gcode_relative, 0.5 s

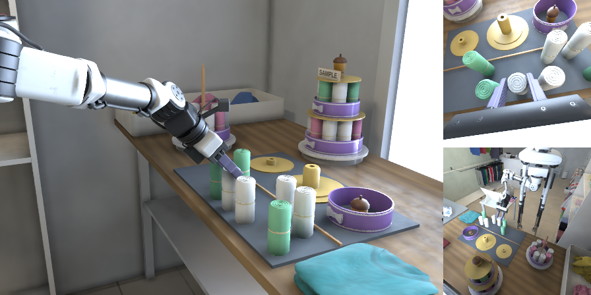R 635 -294 105, 64 -18 -75, -26 -97 1, 40. Base. Camera 33 -964 449, 62 72 -31, 76 -65 0

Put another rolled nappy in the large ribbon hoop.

G91 G1 X0.5 Y-0.2 Z62.2 A0.0 B0.0 C0.0 S30.4
